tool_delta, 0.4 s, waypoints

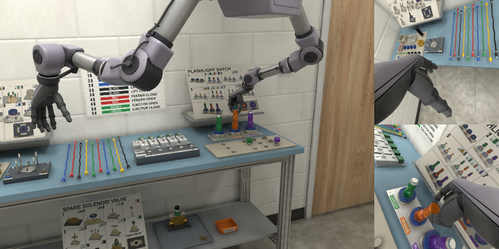R 253 393 1604, 0 100 -1, -74 1 67, 13, tips 14 27 124, 22 65 126, 5 45 63, -12 42 56, -28 40 51. L -431 262 963, 32 93 -19, 78 -37 -51, 96, tips 15 12 123, 26 -105 124, 5 -106 125, -16 -106 122, -40 -102 103. Base. Camera 1402, -1 28 96, 100 3 0

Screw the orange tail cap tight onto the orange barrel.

R501497501499499593487t503511497i499488496m500500500r500500500l500499501 L500500500 B500500500
